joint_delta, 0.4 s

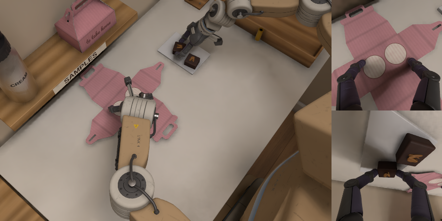R joints 99 31 -105 71 -51 0 16, 611 -240 33, 45 22 -86, -44 90 0, 39, tips 0 -28 146, 0 28 146. L joints 93 4 -99 63 -51 -16 -151, 600 30 16, 52 -25 -82, -45 -89 -1, 101, tips 0 59 146, 0 -59 147. Torso joints 377. Base. Camera 185 349 1003, 28 -34 -90, -75 -66 2

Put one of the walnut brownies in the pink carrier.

R499501500502500498501484t500502499i500496499 L497558516697455415601499i500501500 B500500500
